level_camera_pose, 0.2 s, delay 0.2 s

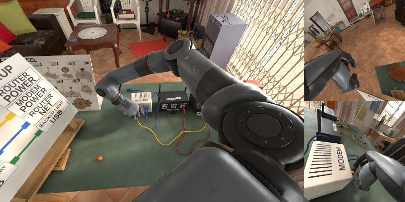R -79 582 394, 13 98 15, 83 -3 -56, 0, tips 14 41 107, 24 53 110, 6 44 68, -13 41 60. L -565 116 26, -1 99 10, 91 -3 42, 7, tips 17 -30 107, 25 -62 109, 6 -44 75, -13 -40 67. Base. Head -35 50. Camera 616, 0 77 64, 100 0 0
R480646349513598515583497444000t500500500i500500500m500500500r500500500 L359529257499599510591497542007t500500500i500500500m500500500r500500500 B500500500 E500500

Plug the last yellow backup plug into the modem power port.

R480646347513598514583497444000t506514492i499482487m500500499r500501499 Lt501501500
